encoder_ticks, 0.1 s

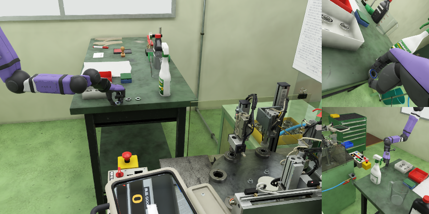R joints -9 13 86 -65 -47 6, 437 270 71, 11 15 -98, 34 92 18, 24, tips 15 29 122, 23 68 123, 6 67 123, -8 29 69, -16 30 59. Torso joints 400. Base. Camera 935 -851 668, -21 86 -46, 97 24 1
1951,2192,3024,1312,1515,2117,24,15,29,122,23,68,123,6,67,123,-8,29,69,-16,30,59,400,0,0,2048

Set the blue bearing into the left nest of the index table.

1942,2187,3056,1303,1506,2155,9,16,39,119,23,62,122,6,63,121,-8,29,65,-16,31,57,400,0,0,2048
